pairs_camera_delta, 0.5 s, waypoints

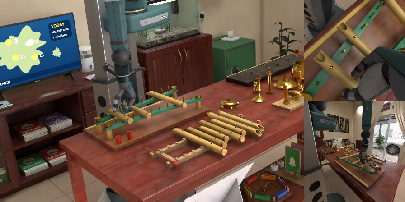R -136 43 1797, -40 92 -4, 69 32 65, 19, tips 15 23 124, 15 71 126, 6 43 74. Base. Camera 1551, -10 -93 -36

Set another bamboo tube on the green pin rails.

position x=+56 y=-30 z=-56 grip=-1 thumb thumb_x=+0 thumb_y=+0 thumb_z=+0 index index_x=+0 index_y=+0 index_z=+0 middle middle_x=+0 middle_y=+0 middle_z=+0 | base forward=+0 left=+0 turn_left=+0.0
